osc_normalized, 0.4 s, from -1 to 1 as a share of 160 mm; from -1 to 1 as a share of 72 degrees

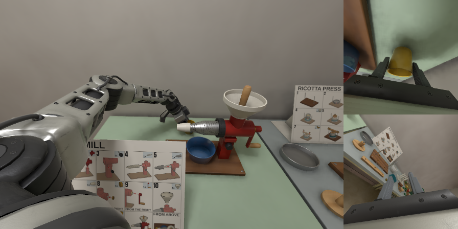R 374 -526 258, 94 33 -4, 12 -22 97, 41. L 594 370 39, 41 -40 -82, 70 71 0, 60. Base. Head 42 34. Camera 106 59 498, 62 55 -56, 67 -74 0

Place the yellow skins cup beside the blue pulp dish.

[0.000, 0.000, 0.000, 0.000, 0.000, 0.000, 0.26, -0.008, 0.002, 0.063, 0.000, -0.001, -0.007, 0.01, 0.000, 0.000, 0.000, 0.000, 0.000]
